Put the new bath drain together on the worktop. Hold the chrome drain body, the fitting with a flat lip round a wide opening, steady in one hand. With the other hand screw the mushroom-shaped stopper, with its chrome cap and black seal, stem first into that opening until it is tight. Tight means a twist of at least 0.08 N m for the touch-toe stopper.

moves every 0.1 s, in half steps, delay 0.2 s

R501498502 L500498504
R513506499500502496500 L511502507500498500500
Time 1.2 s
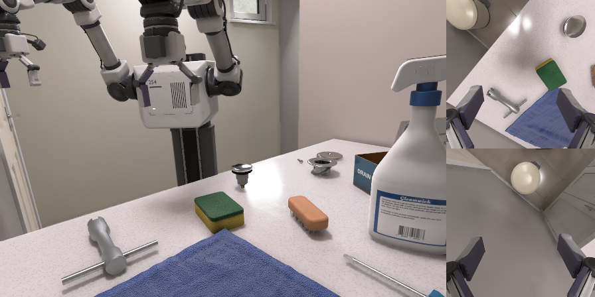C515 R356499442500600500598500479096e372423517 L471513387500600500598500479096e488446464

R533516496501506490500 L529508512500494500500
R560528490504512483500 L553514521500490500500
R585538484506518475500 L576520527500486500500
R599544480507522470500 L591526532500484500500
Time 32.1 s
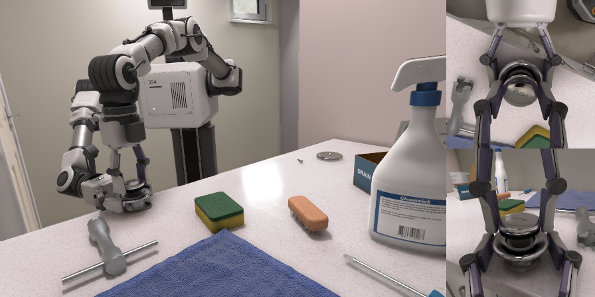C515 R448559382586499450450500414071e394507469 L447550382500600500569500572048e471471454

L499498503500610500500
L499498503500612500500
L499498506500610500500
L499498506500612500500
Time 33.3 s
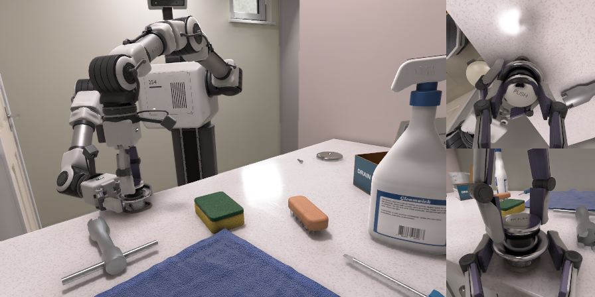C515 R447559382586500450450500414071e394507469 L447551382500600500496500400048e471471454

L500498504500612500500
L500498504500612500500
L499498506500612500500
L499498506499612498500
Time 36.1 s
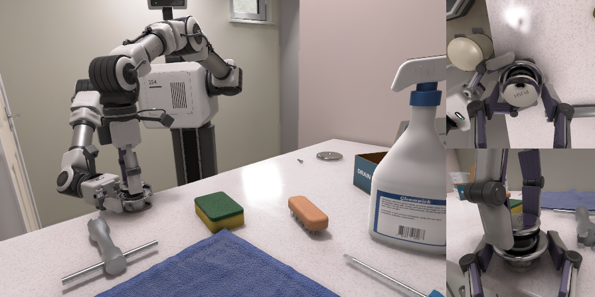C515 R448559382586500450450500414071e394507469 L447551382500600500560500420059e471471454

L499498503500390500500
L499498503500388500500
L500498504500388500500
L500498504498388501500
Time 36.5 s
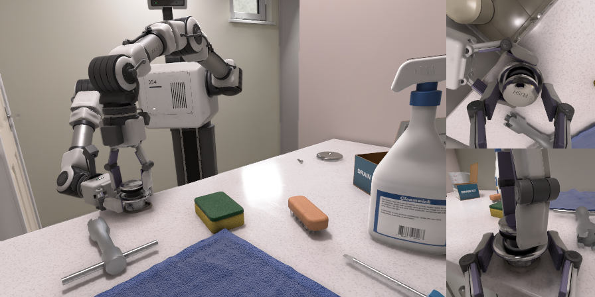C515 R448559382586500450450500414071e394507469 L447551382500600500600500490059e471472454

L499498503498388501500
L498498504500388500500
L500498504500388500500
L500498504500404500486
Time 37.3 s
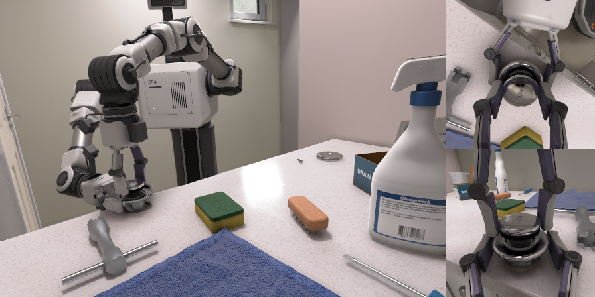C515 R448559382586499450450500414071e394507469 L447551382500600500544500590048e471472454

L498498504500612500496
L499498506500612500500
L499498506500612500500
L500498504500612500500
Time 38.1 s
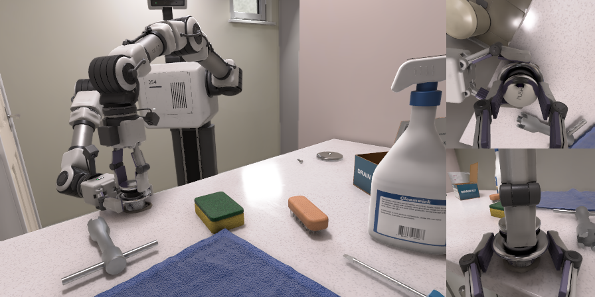C515 R448559382586500450450500414071e394507469 L447551382500600500578500438048e471471454

L500498504500612500500
L499498506500612500500
L499498506502612499500
L498498504502610499500
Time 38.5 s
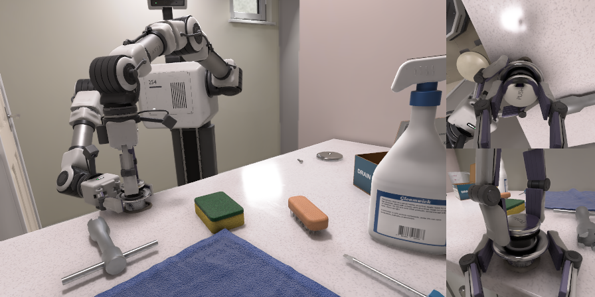C515 R448559382586500450450500414071e394507469 L448551382500600500507500400048e471471454

L500498504500610500500
L500498504500610500500
L500498504500610500500
L500498504500612500500
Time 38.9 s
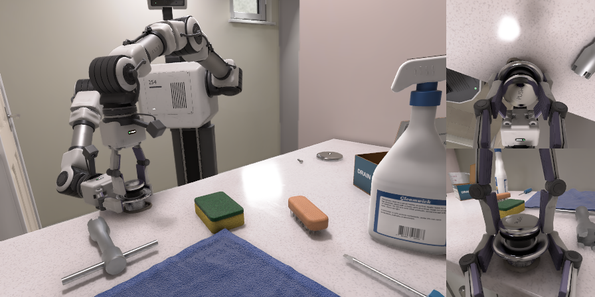C515 R448559382586500450450500414071e394507469 L447551382500600500431500428048e471471454

L500498504500612500500
L500498504500604500500
L500498504499566498500
hold
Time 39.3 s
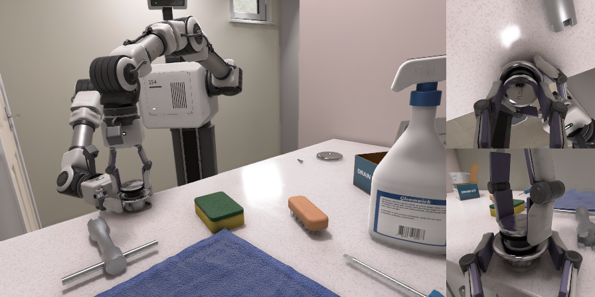C515 R448559382586500450450500414071e394507469 L447551382499600500400499501048e471471454

hold
L498498504500500500500
hold
L500498504500500500511
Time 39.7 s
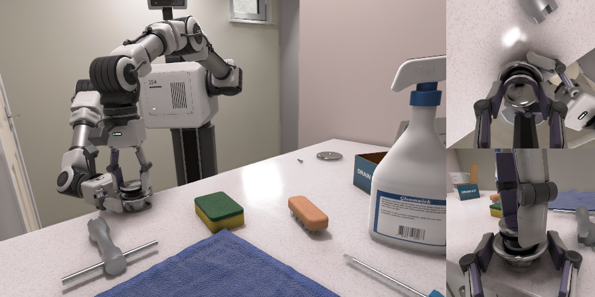C515 R448559382586499450450500414071e394507469 L447551382500600500401500512048e471471454

L500498504
hold
hold
L500498504500492500500
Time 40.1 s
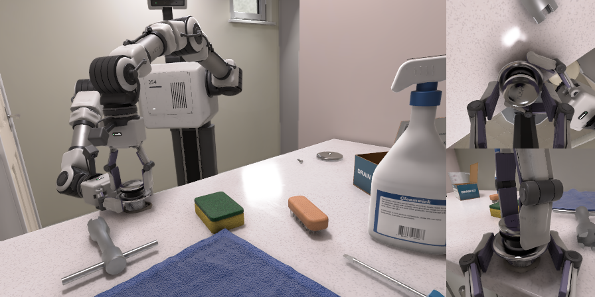C515 R448559382586500450450500414071e394507469 L447551382499600500401499512059e471471454

L500498504500454500500
L499498503500412500500
L499498503500392500500
L499498506500388500500
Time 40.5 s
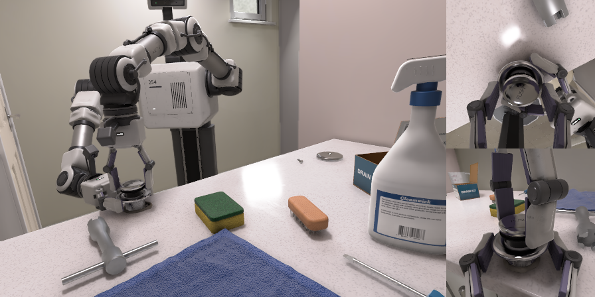C515 R448559382586500450450500414071e394507469 L447551382499600500402500478059e471472454

L499498506500390500500
L500498504500388500500
L500498504500388500500
L499498503500390500500
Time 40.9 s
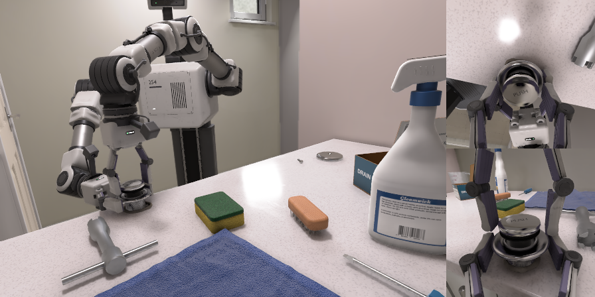C515 R448559382586499450450500414071e394507469 L447551382500600500451500413059e471471454

L499496503500390500500
L500498504500390500500
L500498504500388500500
L500498504500388500500
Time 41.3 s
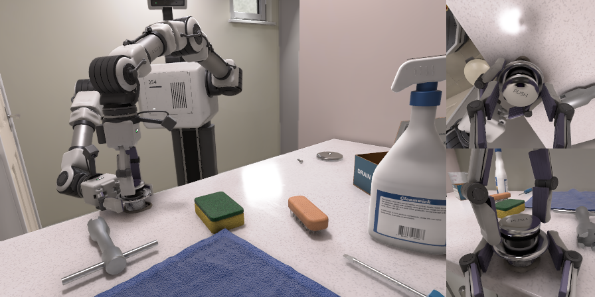C515 R448559382586500450450500414071e394507469 L447551382500600500532500405059e471471454

L499498506500390500500
L498498504500388500500
L499498503500390500500
L500498504500390500500
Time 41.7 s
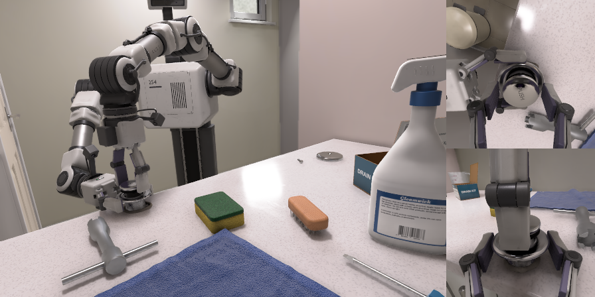C515 R448559382586500450450500414071e394507469 L447551382500600500587500451059e471471454

L500498504500388500500
L500498504498388501500
L499498503498390501500
L499496503500388500500
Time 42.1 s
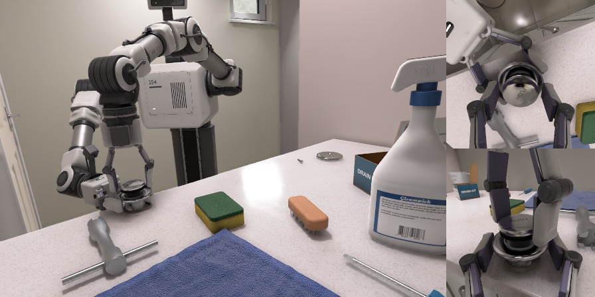C515 R448559382586499450450500414071e394507469 L447551382500600500591500541059e471472454

L500498504500390500500
L500498504500404500486
L500498504500482500500
L500498504500564500500
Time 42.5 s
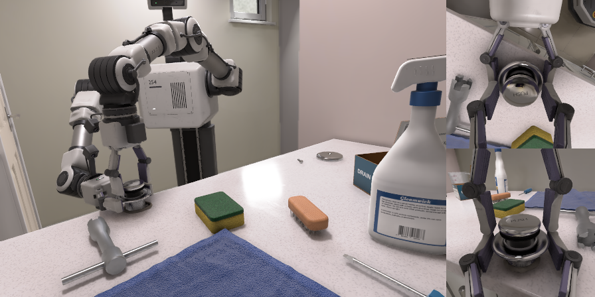C515 R448559382586500450450500414071e394507469 L447551382500600500541500591059e471472454

L499500506500604500500
L498500504500612500500
L499500503500612500495
L500500504500612500500
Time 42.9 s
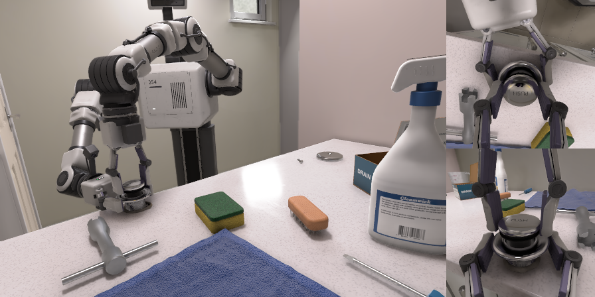C515 R448559382586500450450500414071e394507469 L447551382500600500583500556049e471472454

L500500504500612500500
L500498504500612500500
L500500504500612500500
L500500504500610500500
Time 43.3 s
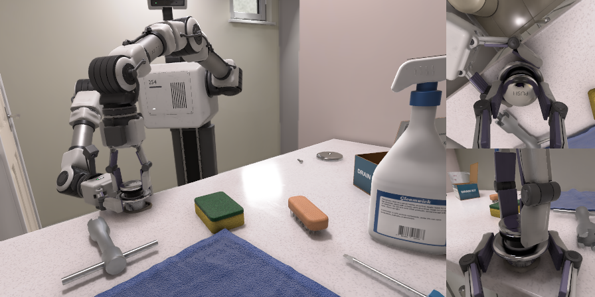C515 R448559382586500450450500414071e394507469 L447551382500600500597500475048e471472454

L500498504500610500500
L500498504500610500500
L500500504500610500500
L498500504500612500500
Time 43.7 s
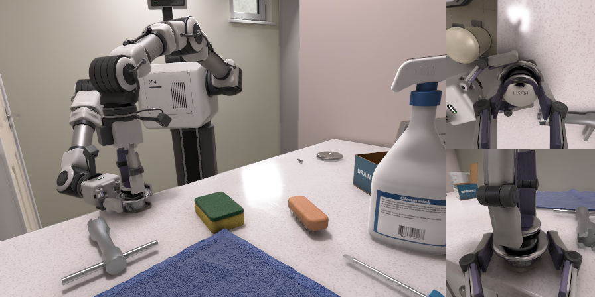C515 R448559382586500450450500414071e394507469 L448551382500600500547500412048e471471454

L498500504500612500500
L500498504500610500500
L500498504500610500500
L500500504500610500500
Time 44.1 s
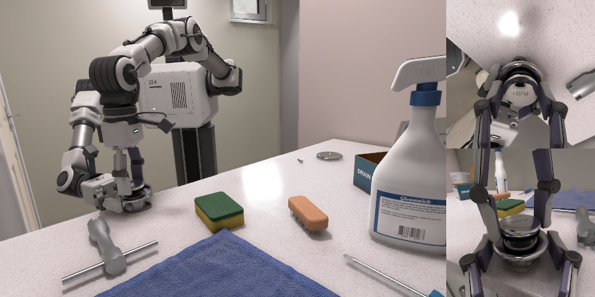C515 R448559382586500450450501414071e394507469 L447551382500600500475500403048e471472454

L500500504500612500500
L500500504500612500500
L500498504499610498500
L500498504499604498500
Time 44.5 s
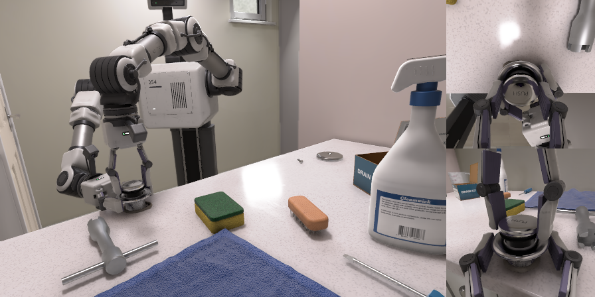C515 R448559382586500450450500414071e394507469 L447551382499600500407499463048e471472454

L499500503500564500500
L499500503500522500500
hold
hold
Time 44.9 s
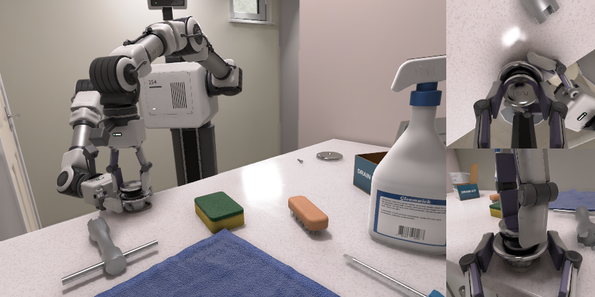C515 R448559382586500450450500414071e394507469 L447551382499600500401499511048e471472454

L499498506500500500510
hold
hold
hold
L499498503499492498500
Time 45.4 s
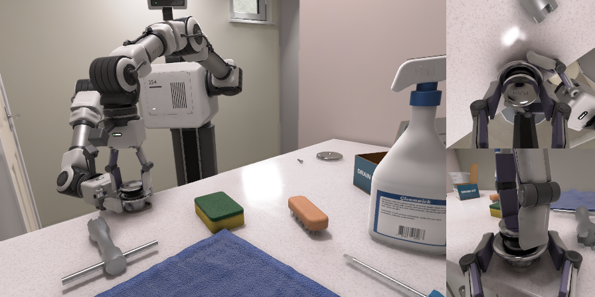C515 R448559382586500450450500414071e394507469 L447551382499600500401499511058e471472454

L499498503500454500500
L500498504500412500500
L500498504500394500500
L500498504500390500500
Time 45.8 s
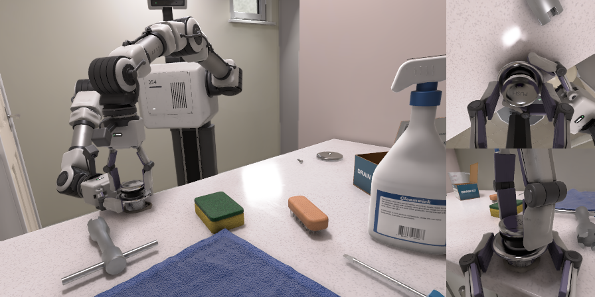C515 R448559382586499450450500414071e394507469 L447551382499600500401500487058e471472454

L500498504500390500500
L500498504500390500500
L499498503500388500500
L499498503500388500500
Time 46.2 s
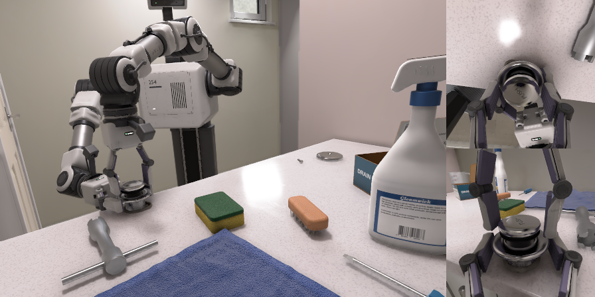C515 R448559382586499450450500414071e394507469 L447551382500600500442500419058e471472454

L500498504500388500500
L500498504500390500500
L499498506500388500500
L499498506500388500500
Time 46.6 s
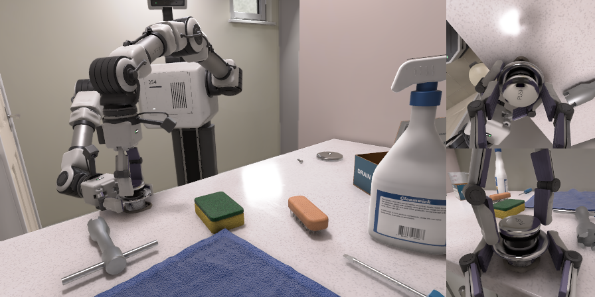C515 R448559382586500450450500414071e394507469 L448551382500600500522500402058e471472454

L499496503500390500500
L499496503500390500500
L500498504500390500500
L500498504500388500500
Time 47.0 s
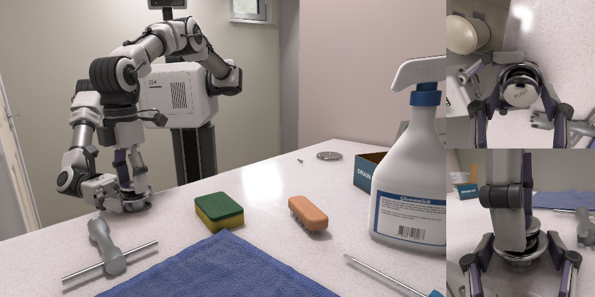C515 R448559382586499450450500414071e394507469 L447551382500600500582500442058e471472454

L500498504500388500500
L500498504500390500500
L499498503500390500500
L499498503500390500500
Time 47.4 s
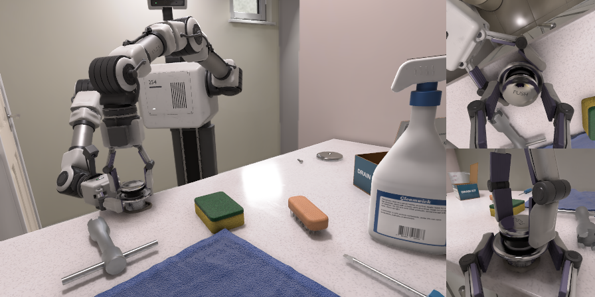C515 R448559382586499450450500414071e394507469 L448551382500600500595500532058e471472454

L500498504498388501500
L499498506498404501487
L499498506500480500500
L499498503500566500500
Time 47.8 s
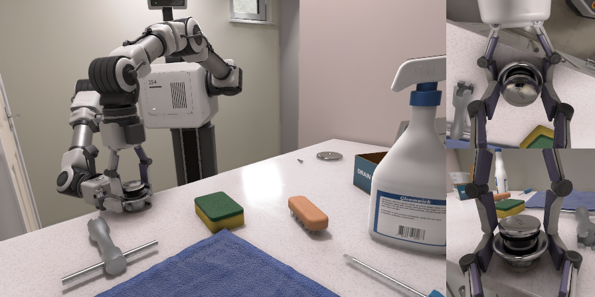C515 R448559382586500450450500414071e394507469 L448551382500600500541500591058e471471454

L499498503500606500500
L500498504500612500500
L500498504500612500495
L500498504500612500500
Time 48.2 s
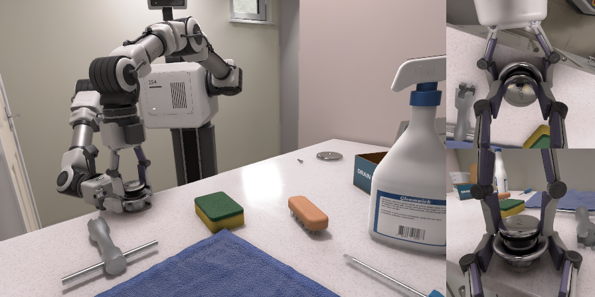C515 R448559382586500450450500414071e394507469 L447551382500600500570500572048e471472454

L500498504500612500500
L499498503500612500500
L499498503500612500500
L499498503498612501500
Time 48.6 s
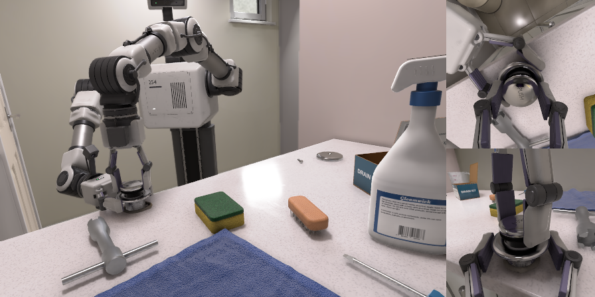C515 R448559382586500450450500414071e394507469 L448551382500600500599500486048e471472454

L499498506498612501500
L499498506500612500500
L498498504500612500500
L499498503500612500500
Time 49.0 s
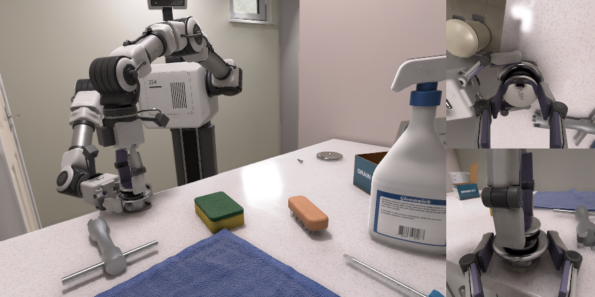C515 R447559382586500450450500414071e394507469 L448551382500600500556500417048e471472454

L500498504500612500500
L500498504500610500500
L499498506500612500500
L499498506500612500500
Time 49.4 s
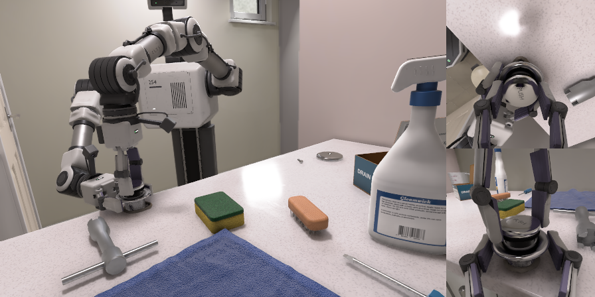C515 R447559382586499450450500414071e394507469 L448551382500600500476500403048e471472454

L499498506500612500500
L500498504500612500500
L500498504500612500500
L500498504500604500500
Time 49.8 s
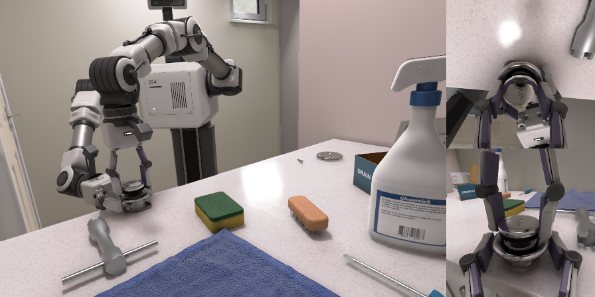C515 R447559382586499450450500414071e394507469 L447551382500600500412500453048e471472454

L499498506500564500500
L499498506500524500500
hold
hold
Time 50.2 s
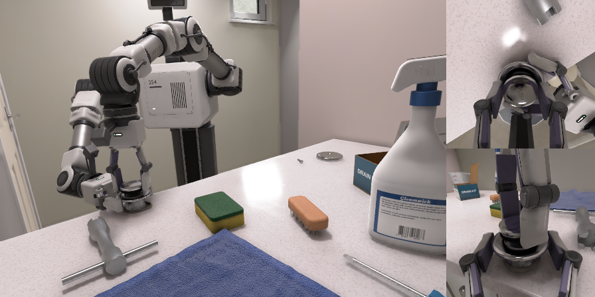C515 R448559382586499450450500414071e394507469 L447551382500600500401500511048e471472454

L500498504500500500511
hold
hold
L499498503
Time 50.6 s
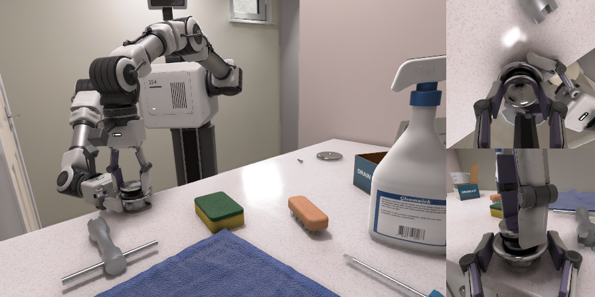C515 R448559382586499450450500414071e394507469 L447551382500600500401500512053e471471454

L499498503500492500500
L499498503500456500500
L500498504500416500500
L500498504500396500500
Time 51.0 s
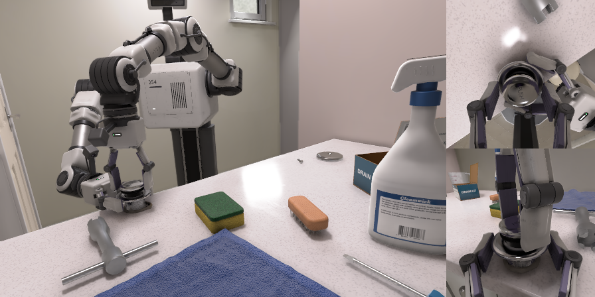C515 R448559382586499450450500414071e394507469 L447551382500600500400500506059e471472454

L499498503500394500500
L499498503500394500500
L500500504500394500500
L500498504500394500500
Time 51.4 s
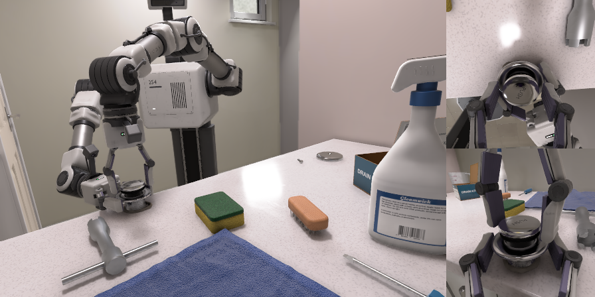C515 R448559382586499450450500414071e394507469 L447551382500600500423500436059e471472454

L499498503500396500500
L499498503500394500500
L500498504500396500500
L500498504500396500500
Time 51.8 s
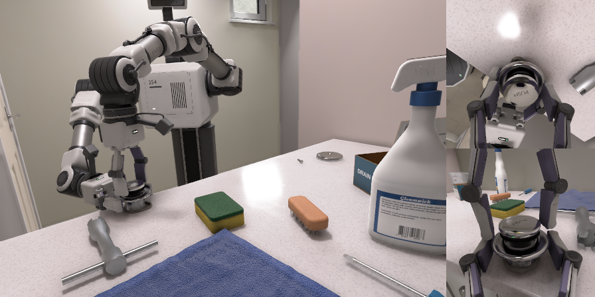C515 R448559382586499450450500414071e394507469 L447551382500600500493500400059e471472454

L499498503500396500500
L499498503500394500500
L499498503500394500500
L500498504498394501500
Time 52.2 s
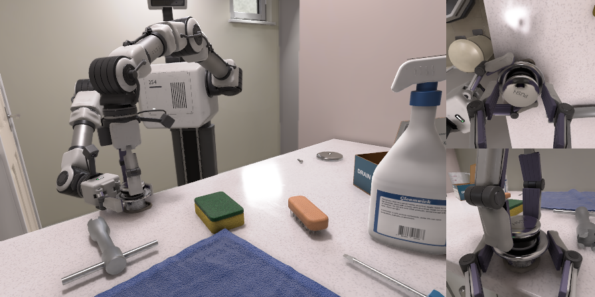C515 R448559382586499450450500414071e394507469 L447551382500600500557500418059e471472454

L500498504498394501500
L500498504500394500500
L499498503500396500500
L499498503500394500500
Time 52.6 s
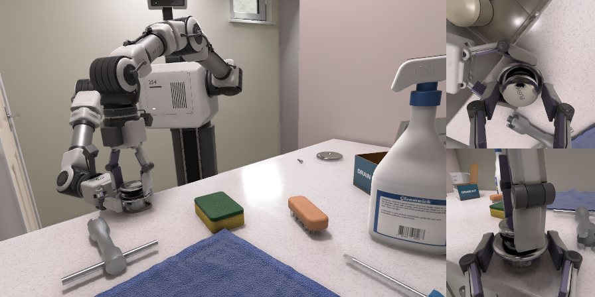C515 R448559382586499450450500414071e394507469 L448551382500600500600500494059e471472454

L499498503500394500500
L500500504500394500500
L500498504500408500486
L499498503500484500500
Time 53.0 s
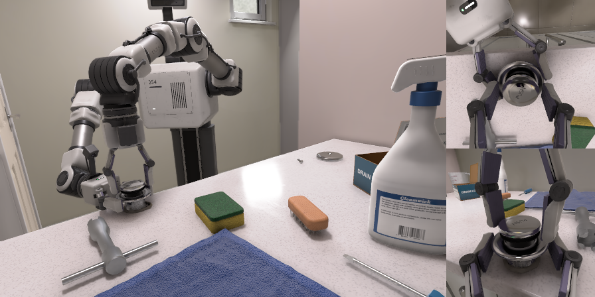C515 R448559382586499450450500414071e394507469 L447551382500600500574500567059e471472454

L499498503500562500500
L500500504500598500500
L500500504500606500500
L500500504500606500495
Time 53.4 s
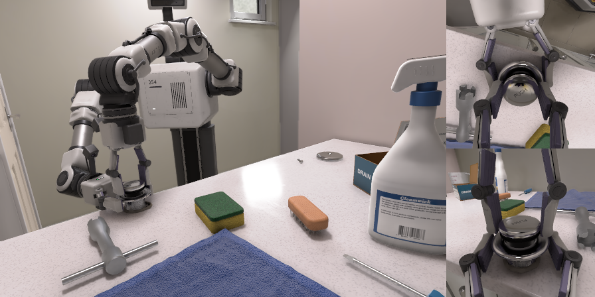C515 R448559382586499450450500414071e394507469 L447551382500600500577500564049e471472454

L499500503500606500500
L499500503500606500500
L500500504500606500500
L500500504500606500500
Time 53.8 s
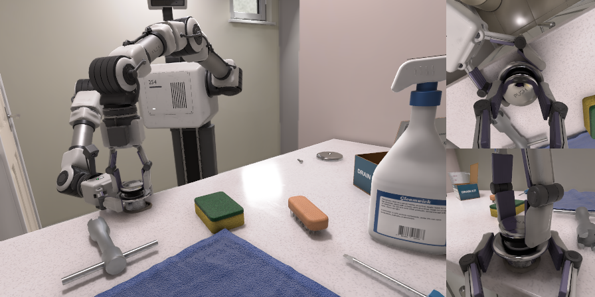C515 R448559382586500450450500414071e394507469 L447551382500600500599500490048e471472454

L500500504500604500500
L499500503500606500500
L499500503500606500500
L499500503500604500500
